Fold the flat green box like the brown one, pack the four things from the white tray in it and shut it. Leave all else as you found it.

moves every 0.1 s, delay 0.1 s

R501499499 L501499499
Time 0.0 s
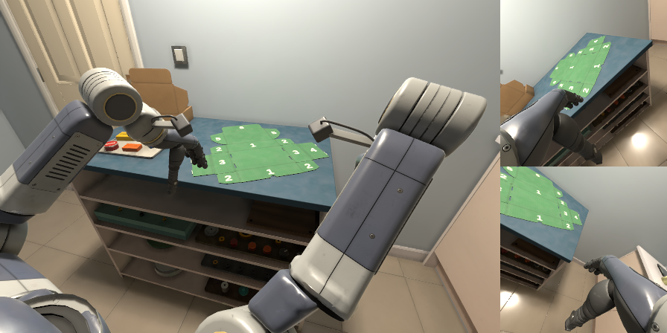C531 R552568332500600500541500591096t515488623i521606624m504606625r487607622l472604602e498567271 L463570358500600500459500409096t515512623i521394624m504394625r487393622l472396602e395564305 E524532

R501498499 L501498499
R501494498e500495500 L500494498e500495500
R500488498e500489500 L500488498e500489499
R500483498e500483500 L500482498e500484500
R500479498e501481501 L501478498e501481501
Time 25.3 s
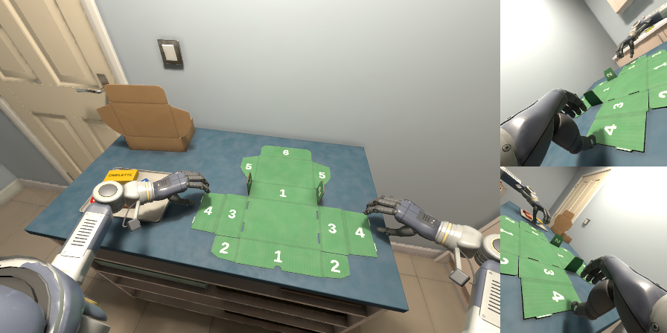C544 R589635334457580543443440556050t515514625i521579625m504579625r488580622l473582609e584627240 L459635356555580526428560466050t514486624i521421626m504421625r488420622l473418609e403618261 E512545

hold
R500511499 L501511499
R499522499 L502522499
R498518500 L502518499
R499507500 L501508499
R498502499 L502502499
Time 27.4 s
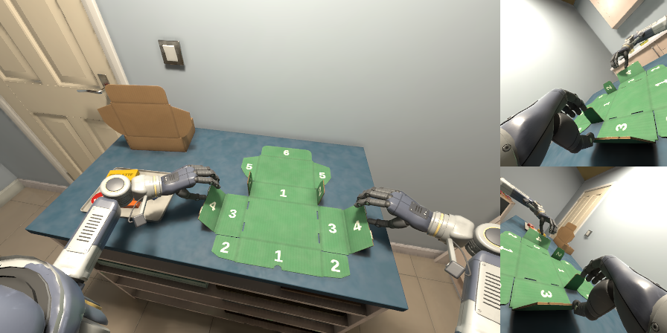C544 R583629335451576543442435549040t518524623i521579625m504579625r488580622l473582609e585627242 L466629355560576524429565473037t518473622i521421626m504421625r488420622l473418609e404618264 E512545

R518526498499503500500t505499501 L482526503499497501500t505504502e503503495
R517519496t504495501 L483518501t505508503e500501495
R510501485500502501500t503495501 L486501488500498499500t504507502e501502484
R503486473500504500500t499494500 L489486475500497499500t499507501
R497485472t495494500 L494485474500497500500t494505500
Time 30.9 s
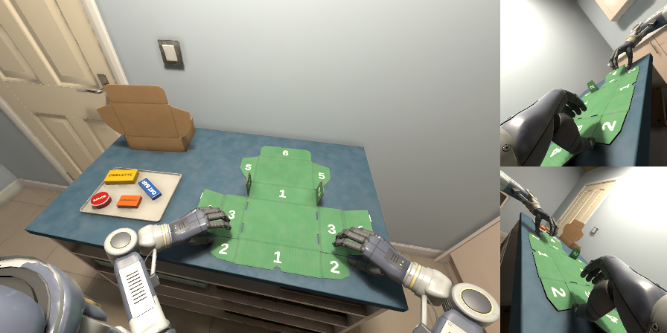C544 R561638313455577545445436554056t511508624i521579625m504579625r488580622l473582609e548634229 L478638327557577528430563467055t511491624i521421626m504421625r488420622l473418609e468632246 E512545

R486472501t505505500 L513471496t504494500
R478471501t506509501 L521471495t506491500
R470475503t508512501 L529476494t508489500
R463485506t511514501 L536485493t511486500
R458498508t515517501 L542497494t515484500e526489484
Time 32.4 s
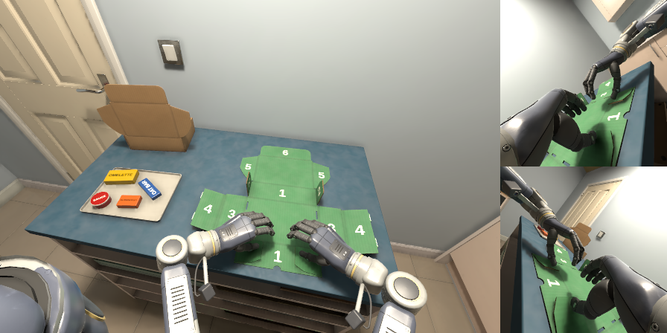C544 R533637318454577545446436554048t517516624i521579625m504579625r488580622l473582609e530631223 L506637322558577528431564467048t517484625i521421626m504421625r488420622l473418609e483623232 E512545

R513466503499499499500 L482467488500502499500t497505500e497503505
R510465509498498497500t498498500 L480468481501504498500t498502500e498502506
R506475517495495494500t500501500 L482477476501507497500t500499500e497503506
R501485524493492492500t501502500e583500527 L485487473501510496500e493505504
R497495527492492490500 L488500476502512495500t501498500e487507501
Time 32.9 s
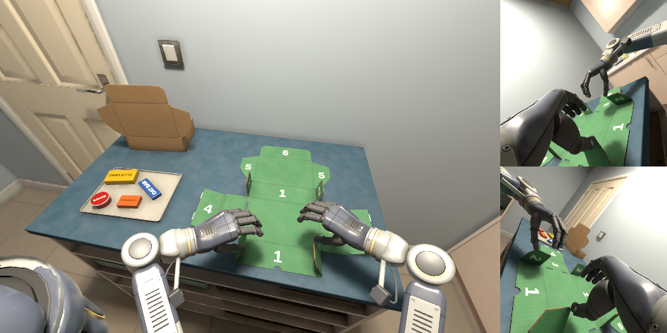C544 R538623326459585533434447554050t515514625i521579625m504579625r488580622l473582609e561634232 L496624310564573522431568476050t515486624i521421626m504421625r488420622l473418609e481625235 E512545

R493504526492492489500 L490511479502513494500e484507500
R494506517494495492500 L492512486501510495500e488505500
R496502506498498496500
hold
R500500498 L500500498
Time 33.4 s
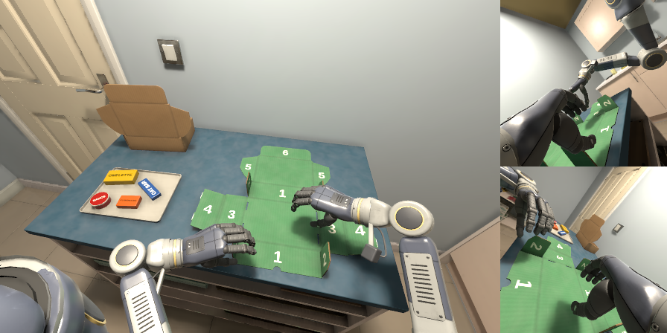C544 R536625332466591524426458553050t515514625i521579625m504579625r488580622l473582609e578629243 L494627305570569516432572485050t515486624i521421626m504421625r488420622l473418609e477627234 E512545

hold
Rt500498500i500502500m500502500r500502500l500502500
R497502502498498497500t500490500i500510500m500511500r500510500l500507500 L500502500
R493506504495496492500t500482500i500518500m500519500r500518500l500514498 L499506499e495501498
R492509506494494489500t501480499i500520500m500524500r500522500l500517494 L499508499500501500500e493502497
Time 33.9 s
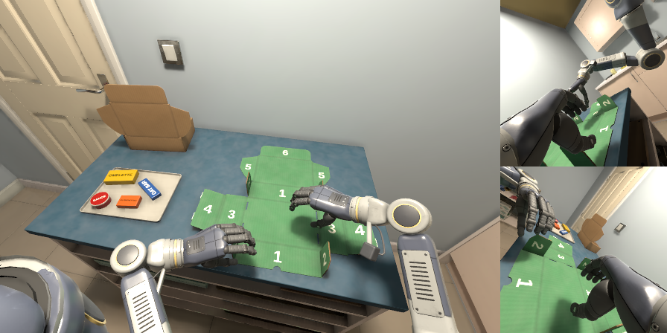C544 R535627333472594519421466551077t515501625i521594626m504594625r488594622l472593608e581628247 L494629305570569515432572485050t515486624i521421626m504421625r488420622l473418609e476627234 E512545

R492509506494494488500t500483498i500514499r500515500 L499508500e493502498
R492510505494495489500i500507499r500508499l500508496 L499507500e494501498
R492510504495495491500i500503499r500504499l499505498 L499505499e494501498
R493511503496495492500 L499504499500501500500e494502499
R494511503496496492500 L499504499e493502500
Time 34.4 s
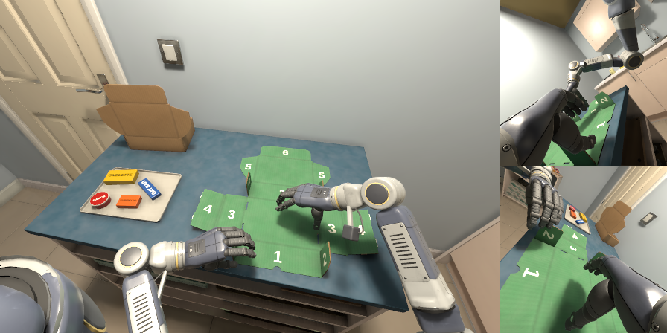C544 R532633335487599507412485546096t515488623i521605624m504606625r487606621l472605602e587621259 L494632305571569514432572486050t515486624i521421626m504421625r488420622l473418609e473627232 E512545

R495511503496497493500 L499503500500501499500
R496512502497497494500 L500502500500501499500
R497513501498498496500 L500501500500501500500
R497512501499498497500 L500501500500501500500
R498512500499499498500 L500501500501502499500
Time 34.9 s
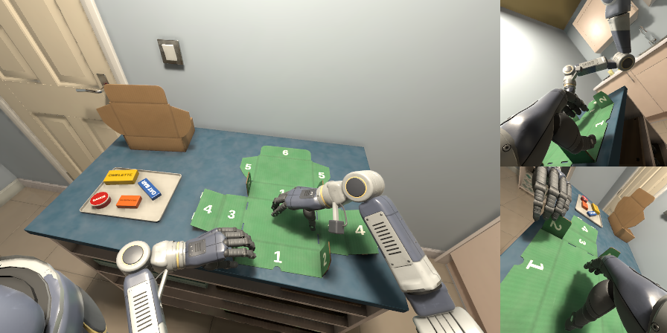C544 R530641337498600501409497541096t515488623i521606624m504606625r487607621l472604603e587618264 L494633306572569513432573487050t515486624i521421626m504421625r488420622l473418609e471628233 E512545

R499513500 L499501500
R499514499 L499500501500501499500
R499514499 L500499501500501499500
R500513499 L500499502500502499500
R501512499 L500499503501502499500
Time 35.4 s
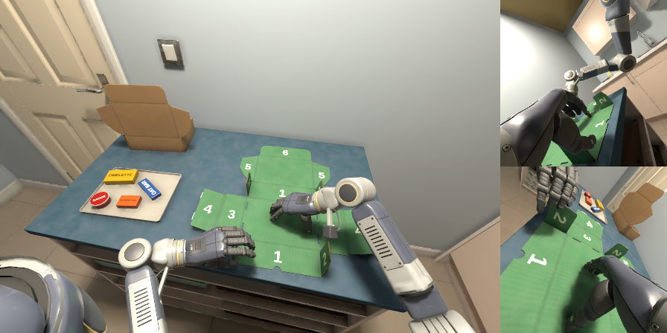C544 R530646337497600502409497542096t515487623i521606624m504606625r487607621l472604603e585620262 L494633307573567511433574490050t515486624i521421626m504421625r488420622l473418609e469629235 E512545

R500513499 L501498509501502498500
Rm500501501 L503495517500502496500
Rt501502501 L503489521500503493500
L502482521501505490500
L503480525501507492500t496500500
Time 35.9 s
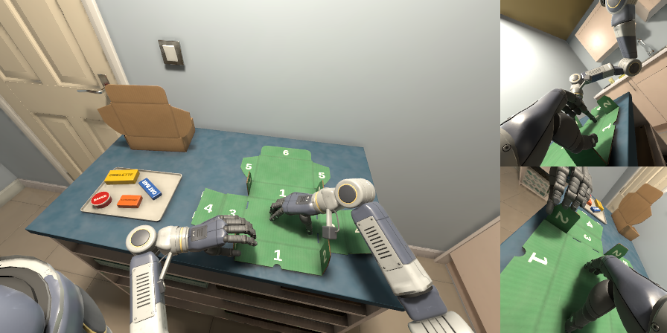C544 R530646338498600503409497542096t514487623i521606624m502606624r487607621l472604603e586621263 L496627316581558506442581495050t520486625i521421626m504421625r488420622l473418609e460633244 E512545

R501512499498499499500m501501502 L506482532501508495500t493499500
Rt502502501 L509489537501508498500
L511498540501508499500t491500499
Rm504497502 L510506536500507500500t490502499
Rm505495502 L508511528500505500500t489506499
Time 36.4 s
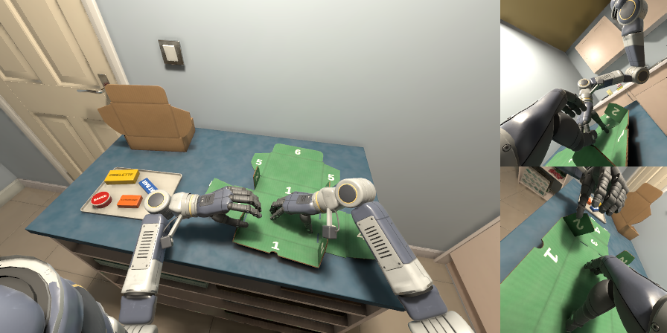C544 R531646339498600503409497542096t513487623i521606624m502611625r487607621l472604603e586621263 L500623333582557493443582504035t519471623i521421626m504421625r488420622l473418609e438633267 E512545

Rt504502501m505494502 L505509511t488514500
Rm505493502 L503502491501497499500t490521501
Rm504492502 L500500472501493499500t493526502
Rt504503501m503492502 L498501460500491499500t496525501
Rt504503501m502491502 L498492470500494499500t499521500
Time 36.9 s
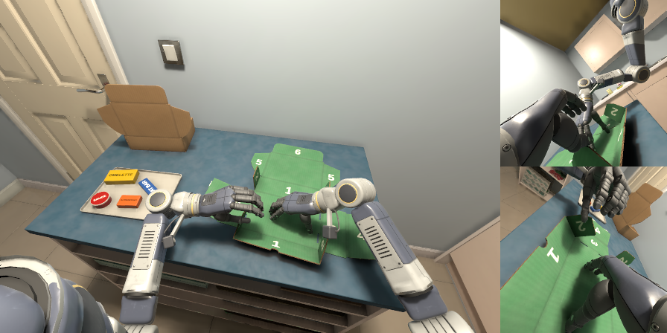C544 R531646338498600503409497542096t514486622i521606624m505610625r487607621l472604603e586620262 L500622324582557500443582500051t509487624i521421626m504421625r488420622l473418609e447635255 E512545

Rt505504501 L499477490500499499500t502510499
Rt505504502m501491502 L500479514500503502500t506494501
Rt506505502m501490503 L501491533499506505500t505489501
L503499545500506506500t504490501e458487557
Rm500490503 L506502551501503507500e466481558
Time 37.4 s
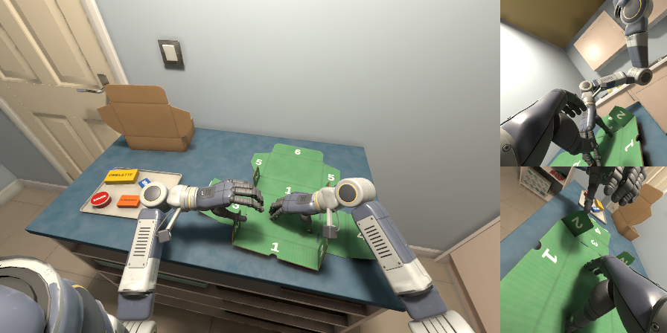C544 R531646338497600503409496541096t514486622i521606624m506608625r487607621l472604603e586620262 L500616333579562496439579503052t514488625i521421626m504421625r488420622l473418609e436632269 E512545

L507503552501500506500e479478552
Rt506506502m499490502 L508502551501497504500e490479545
Rt506507502 L508502550502495504500e496480539
Rm499489502 L509503549503494503500e501481535
Rt506508502m499489502 L508504549503493502500e505481532
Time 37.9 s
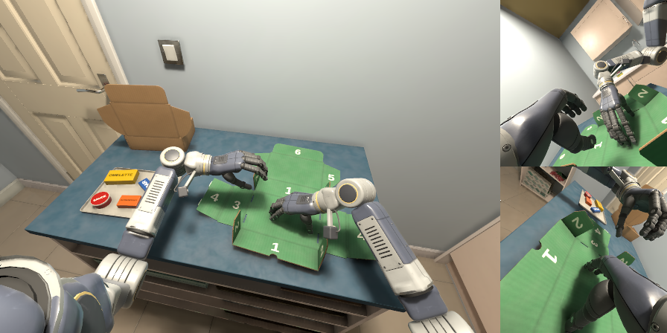C544 R530646338497600503409496541096t514486622i521606624m505608625r487607621l472604603e586620262 L504617361573568500432573502050t515486625i521421626m504421625r488420622l473418609e430620294 E512545

L508505548502493502500e508480530
Rt506509503m499488502 L507511546503493501500e511481527
Rt507510503 L507519543503493500500
Rt507509503 L505518530502495500500
Rt507508502 L502509512
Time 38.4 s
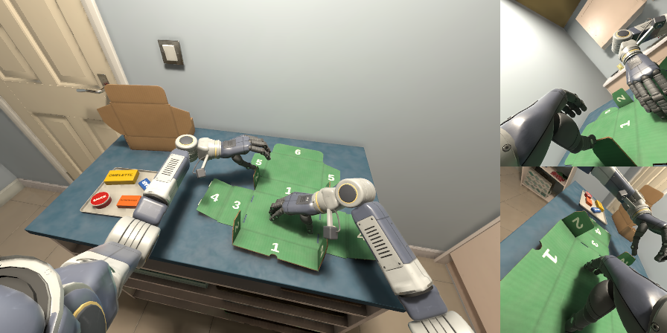C544 R530646338497600503409496541096t514486622i521606624m505608625r487607621l472604603e586620262 L508624385572569511431572497050t515486625i521421626m504421625r488420622l473418609e436610308 E512545

Rm499487503
Rt507507502
Rt507506502 L500500499
Rt507505501m499486502
hold
Rt507506501m499486502 L501501500
hold
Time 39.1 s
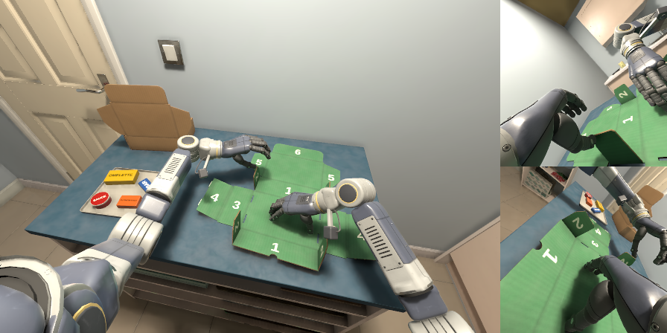C544 R530646338497600503409497540096t515486622i521606624m504608625r487607621l472604603e586620262 L508624385571569511431572497050t515486625i521421626m504421625r488420622l473418609e436610308 E512545

Rm499485503
hold
Rt507506502m499484503
hold
Rm499483502
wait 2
Rt507506501
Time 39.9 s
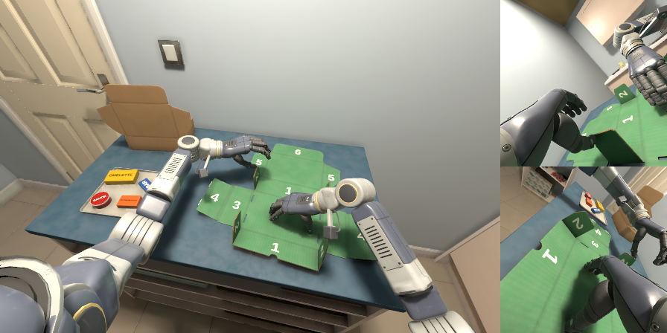C544 R530646338497600503409496540096t515485622i521606624m504607625r487607621l472604603e586620262 L508625385571569511431572497050t515486625i521421626m504421625r488420622l473418609e436610308 E512545

hold
hold
Rt508506501
Rt508506502m499484503
hold
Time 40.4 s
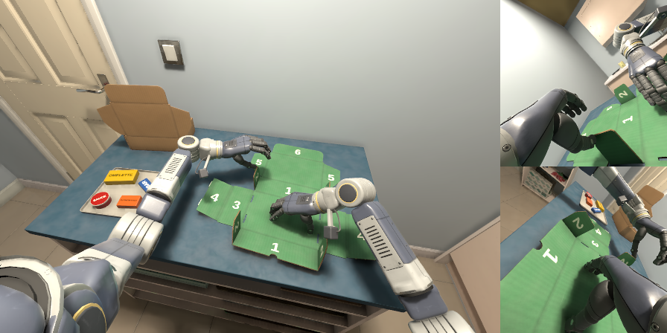C544 R530646338497600503409496540096t515486622i521606624m504603625r487607621l472604603e586620262 L508625385571569511431572497050t515486625i521421626m504421625r488420622l473418609e436610308 E512545

Rt506506502m499487503
Rm499490502
Rm499493502
Rt505506501m499496502
Rt505505501m499497502
Rt504505501m499499502
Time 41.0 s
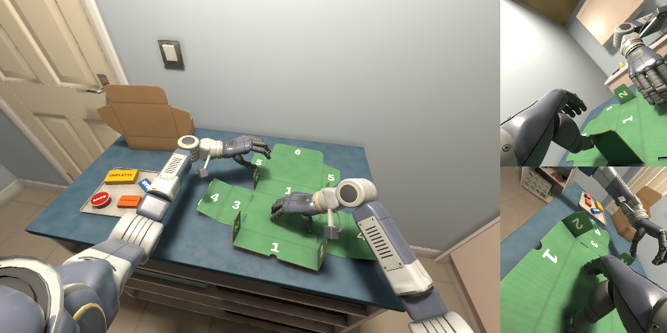C544 R531646338497600503409496541096t515488622i521606624m504600626r487607621l472604603e585620262 L508625385571569511431572497050t515486625i521421626m504421625r488420622l473418609e436610309 E512545

Rm499500502
Rm499501502
Rm499502502
Rm499503501
Rm499504501
Rm499505501
Rm499507500
Rm499508500
Rm499509500
Rm499509500
Rt504503500m499510499
Rm499511499
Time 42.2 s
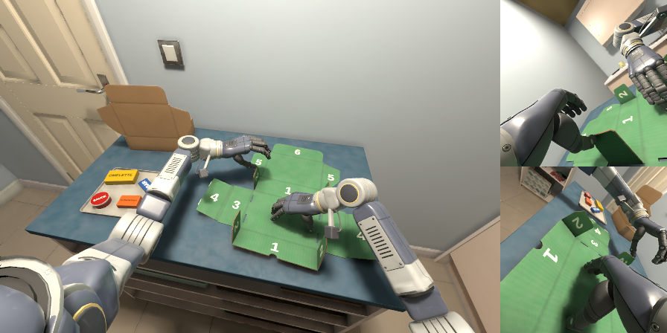C544 R531646338498600503409497541096t515489622i521606624m504604626r487607621l472604603e585620262 L508625385571569511431572497050t515486625i521421626m504421625r488420622l473418609e436610309 E512545

Rm499512499
hold
hold
hold
Rm499502500
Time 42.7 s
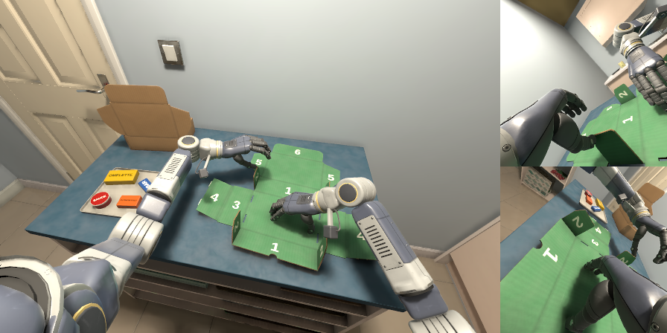C544 R531646338499600502409498541096t515488622i521606624m504610624r487607621l472604603e586620262 L508625385571569511431572497050t515486625i521421626m504421625r488420622l473418609e436610309 E512545

Rm499501500
Rm500500501
Rm500499501
Rm500498501
Rm500497501
hold
Rm500496502
Rm500495502
hold
Rm500494502
Rm500493502
Rm500492503
hold
Rm500491503
hold
Rm501490502
Rm501489502
hold
Rm501489502
Rm501488503
hold
Rm501487503
hold
Rm501486502
hold
Rm501485502
hold
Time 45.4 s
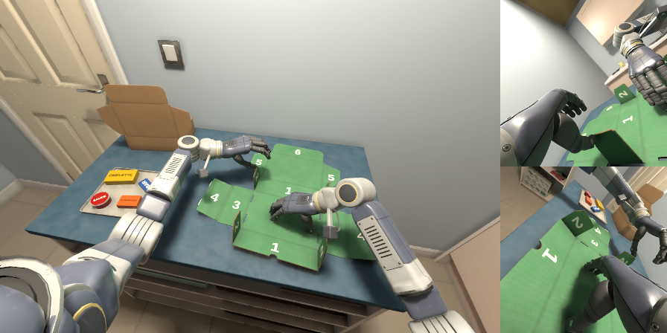C544 R531646338498600503409497541096t516486621i521606624m504606625r487607621l472604603e586620262 L508625385571569511431572497050t515486625i521421626m504421625r488420622l473418609e436610308 E512545

Rm501485503
Rm501484503
hold
Rm501483503
hold
hold
Rm501482503
hold
Rm501481502
R500513496
Rt503506502
Rm501482502
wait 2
Rm501487503
Rm501489503
Rm501490503
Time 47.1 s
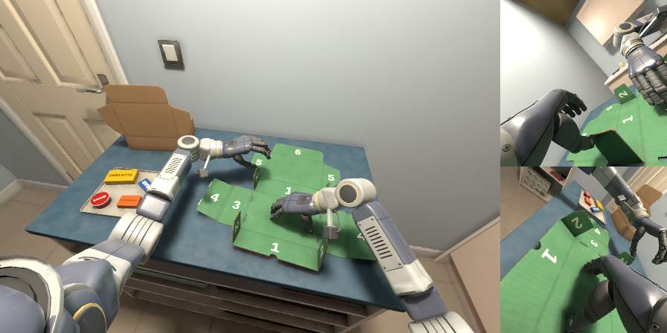C544 R530646338497600503409496541096t516487622i521606624m504601626r487607621l472604603e586621262 L508625385571569511431572497050t515486625i521421626m504421625r488420622l473418609e436610308 E512545

R500513494497497499500t503505501m501491503 L503496498500504501500
R500513492497494499500m501492502 L508489496499511501500
R499514491497493498500m503493502 L509486494499513500500
R499514491497493498500m504494502 L507486493499511500500
R499513491497495499500m504495502 L503489491499507500500
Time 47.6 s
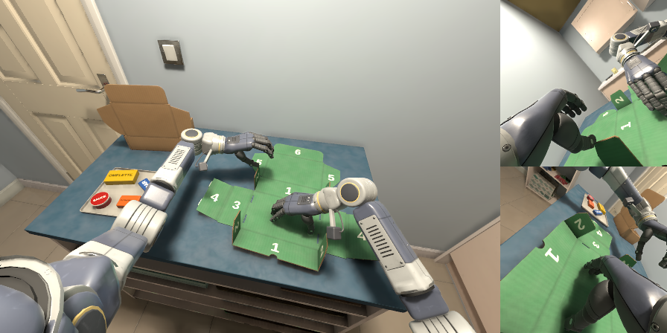C544 R531646336497600503406496534096t517489622i521606624m502601626r487607621l472604603e586620262 L511620382572570499431572507050t515486625i521421626m504421625r488420622l473418609e439603315 E512545

R499513492497497499500m505496502 L500490489499503500500
R499509493m505497501 L495493480499500499500
R499504494m505498501 L490495468498497499500
R499499495m503499501 L487495458497495499500e478535460
R499495497m502500501 L486495451498495499500e481533454
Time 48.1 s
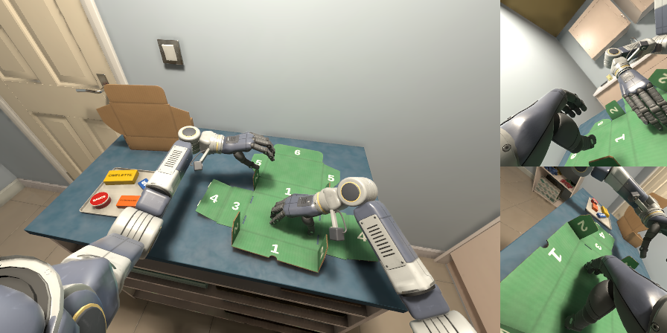C545 R530646335497600502406497533096t518491623i521606624m506602626r487607621l472604603e586620262 L508616371572569498431572505050t515486625i521421626m504421625r488420622l473418609e432614302 E512545

R497494499499500499500t498498501m501501500 L487495448499497499500e489530452
R493495503500503498500t497497501m498504499 L489496448499498499500e498526454
R489498507500506498500t497497500m497504498 L490498449499499499500e504523455
R486500510499509498500m497503499 L490499450500500499500e509520455
R487501509499509498500m499502499 L491500452500500499500e514517457
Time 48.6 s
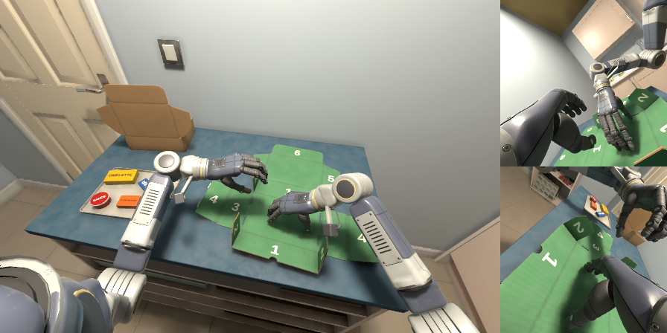C544 R527644337500600500408500538096t515488623i521606624m505605626r487607621l472604603e585618266 L502614344573568501432573499050t515486625i521421626m504421625r488420622l473418609e431629276 E512545

R492501505500505499500 L492501456500499499500
R497504501500502500500 L492503459500498500500
R500508500500501500500 L493505463500496501500
R500513499 L494508467500494502500
R501517499 L495511470500493503500
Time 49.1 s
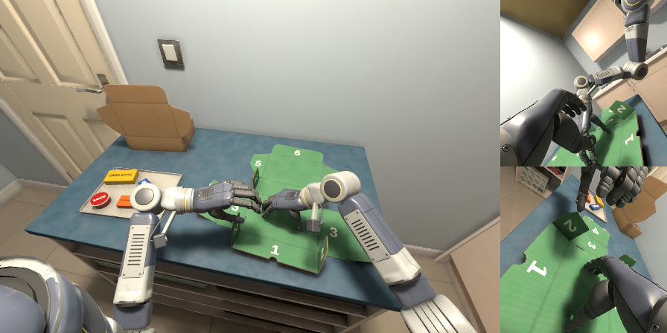C544 R524646340500600500411500545096t515487623i521606624m505606624r487607621l472604603e583619267 L497616321573568507432574494050t515486625i521421626m504421625r488420622l473418609e448635252 E512545

R501520498 L496510478499494503500
R501519499m499501502 L497506490
R501519499
Rt501502501m499501503
Rm498501503
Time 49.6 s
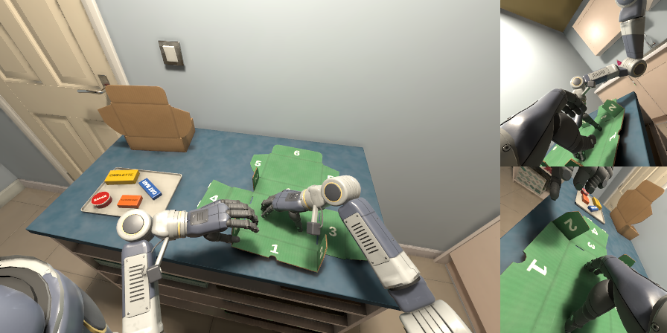C544 R524647341498600502411497545096t515486622i521606624m505606623r487607621l472604603e583620267 L496619316571570511431572490050t515486625i521421626m504421625r488420622l473418609e457634246 E512545

hold
Rm498502503
Rt501503501 L500501504
Rm498502503
Rt501503501
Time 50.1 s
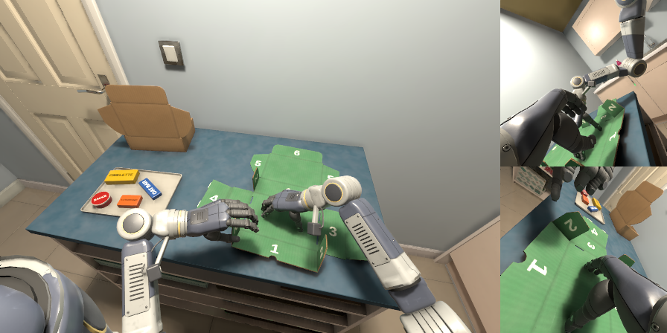C544 R524646341498600503411497545096t515487623i521606624m505606625r487607621l472604603e583620267 L496619317571570510431572490050t515486625i521421626m504421625r488420622l473418609e457634247 E512545

Rm497502503
Rt501504501
L499502503
L496509504500504498500
L491516505500509495500
